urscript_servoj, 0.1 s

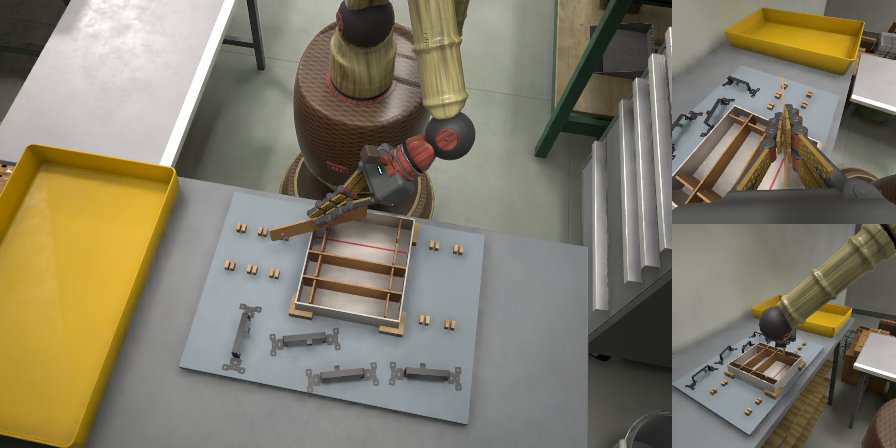R joints -36 3 17 112 -61 66 -55, 542 100 959, 49 -64 -60, -79 -61 1, 2. Torso joints 22. Base. Camera 1030 310 1935, -44 -16 -88, -36 93 0
servoj([-0.6314, 0.0522, 0.3003, 1.9467, -1.0727, 1.1447, -0.9633])
rq_move(251)
set_torso([0.022])
set_base([0.000, 0.000, 0.0000])

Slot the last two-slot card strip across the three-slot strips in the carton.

servoj([-0.6770, 0.1523, 0.2794, 1.8327, -0.9566, 1.2973, -0.9035])
rq_move(255)
set_base([0.000, 0.000, 0.0001])
